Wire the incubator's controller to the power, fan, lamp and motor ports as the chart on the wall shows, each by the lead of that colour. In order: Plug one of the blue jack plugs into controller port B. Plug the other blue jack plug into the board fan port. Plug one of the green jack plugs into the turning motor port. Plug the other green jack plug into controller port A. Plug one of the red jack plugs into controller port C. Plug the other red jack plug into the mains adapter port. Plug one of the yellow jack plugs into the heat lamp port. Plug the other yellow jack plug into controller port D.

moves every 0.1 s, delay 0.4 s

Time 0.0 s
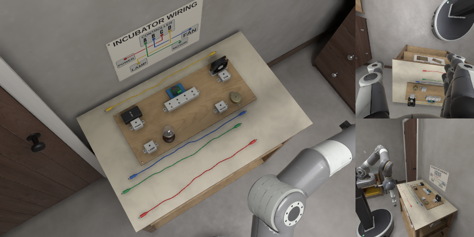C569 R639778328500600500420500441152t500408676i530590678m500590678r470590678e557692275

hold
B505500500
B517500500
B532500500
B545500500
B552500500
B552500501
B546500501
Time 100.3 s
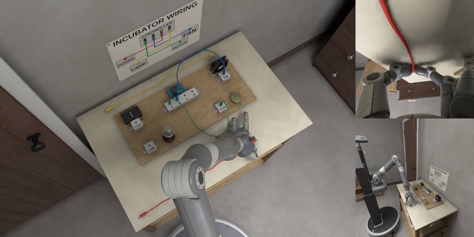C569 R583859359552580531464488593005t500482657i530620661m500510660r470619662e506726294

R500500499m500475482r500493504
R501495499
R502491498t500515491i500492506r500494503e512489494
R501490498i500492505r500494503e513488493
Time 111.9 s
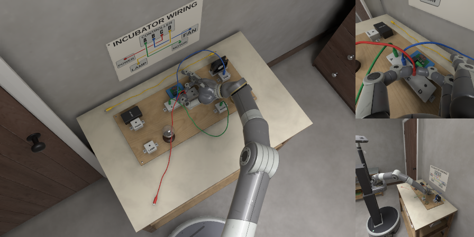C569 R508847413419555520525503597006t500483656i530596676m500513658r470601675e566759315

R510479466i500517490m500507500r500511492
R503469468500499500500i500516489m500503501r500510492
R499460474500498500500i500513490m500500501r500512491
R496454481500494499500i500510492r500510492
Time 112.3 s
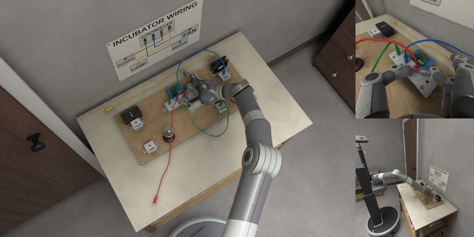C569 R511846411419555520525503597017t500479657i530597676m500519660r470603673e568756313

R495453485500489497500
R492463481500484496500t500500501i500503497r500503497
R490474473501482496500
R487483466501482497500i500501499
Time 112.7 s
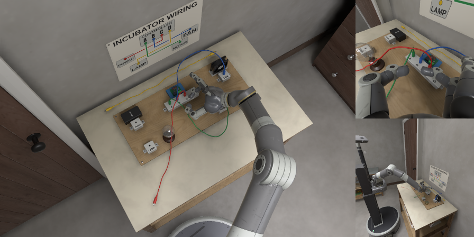C569 R513833398419555520525502597026t500475657i530618663m500524660r470618663e572739303

R485489461501481497500e496489493
R483494458501481496500e495489492
R484497456502481496500
R483499453502481497500
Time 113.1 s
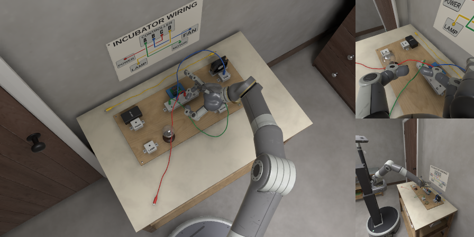C569 R510818390419558507509500600025t500475658i530623658m500523660r470624658e567729298

R482501452502481497500
R482504452502482497500
R482505452502482497500
R482506452503482497500
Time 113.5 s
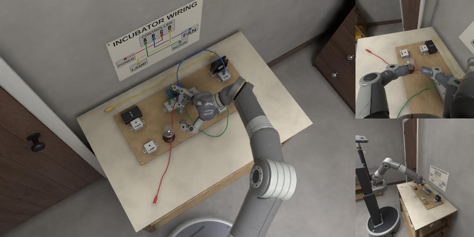C569 R503814369424563486479497598025t500475658i530624657m500523660r470625657e565723293

R481508452503482497500
R481510451503482497500
R482512453503482498500
R483514454504482498500
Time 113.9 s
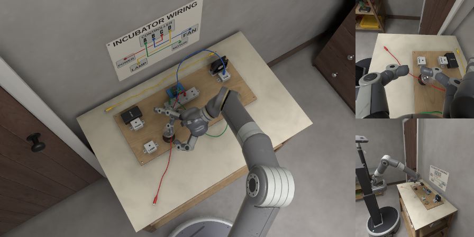C569 R496816348433567469454494589025t500475658i530624657m500523660r470625657e561717287

R483516455504482499500
R483518456504482499500
R485522460504483499500
R487527466504483499500
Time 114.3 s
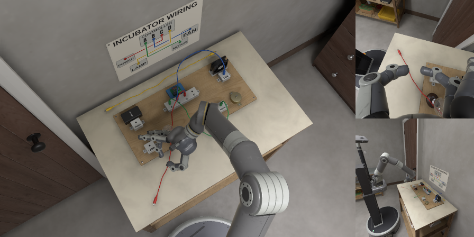C569 R488820326445572457432492573025t500475658i530624657m500523660r470625657e555712283

R490531472504484500500
R493532481503488500500
R496531490502492500500
R498525496501495500500
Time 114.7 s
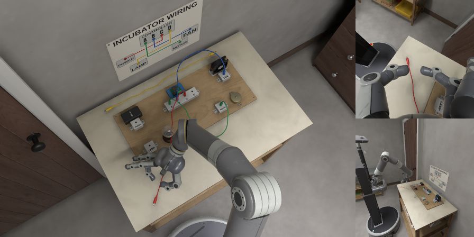C569 R481829307459575449415489551025t500475658i530624657m500523660r470625657e549710282

R500518499
R500510500
R500503500
hold
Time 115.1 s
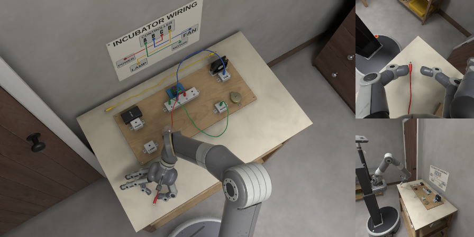C569 R477842298470578445407487533025t500475658i530624657m500523660r470625657e546715290

hold
R501507500
R501515500501499500500
R501518501
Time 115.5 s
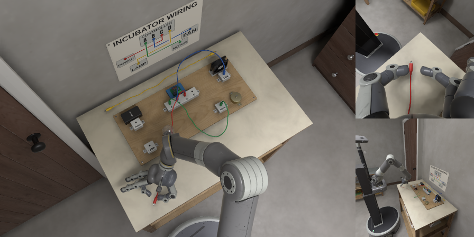C569 R477848298471578444406487532025t500475658i530624657m500523660r470625657e545718293

R501517500
R501515500
R500512500
R500509500
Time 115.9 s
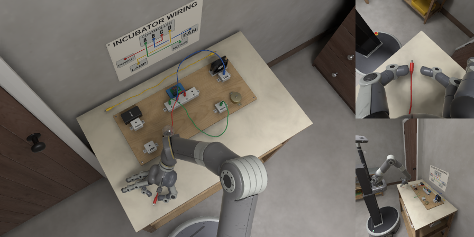C569 R478851298471578445406487531025t500475658i530624657m500523660r470625657e545720295

R500506500
R500503500
hold
Rt500499501
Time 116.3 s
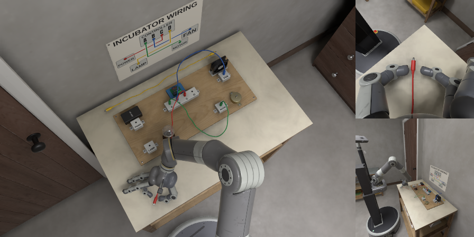C569 R478858298471578445406487531025t500475658i530624657m500523660r470625657e544724299

hold
Rt500503501m500496500
Rt500504501m500495500
Rm500495500
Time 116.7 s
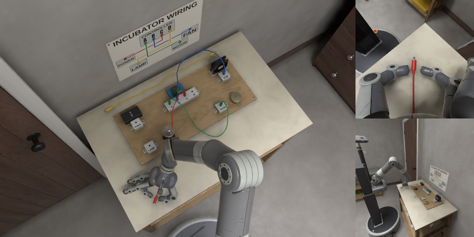C569 R478859298471578445406487531024t500475657i530624657m500523660r470625657e544725300

R499502501t500503501m500495500
Rt500503501m500495500
Rm500495500
Rt500503500m500495500
R499502500t500504500m500495500
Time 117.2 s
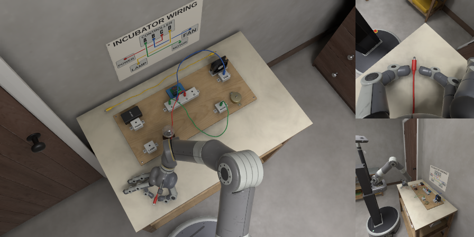C569 R478859298471578445406487531017t500478657i530624657m500519660r470625657e544725300

Rm500495500
Rt500504501m500498500
Rt500501499i500499501m500495497r500499501
Rt500507496i500494505m500486491r500495504
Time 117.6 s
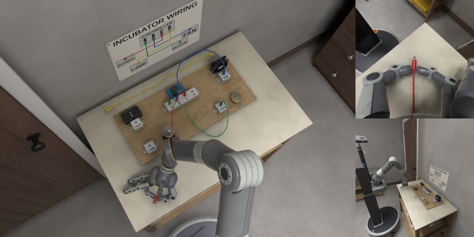C569 R478859298471578445406487531009t500481658i530624657m500513660r470625657e544725300

Rt500512492i500493506m500478484r500493506
Rt500514491i500492506m500476483r500492506
Rt500515491i500492506m500475483r500492506
Ri500492506r500492506
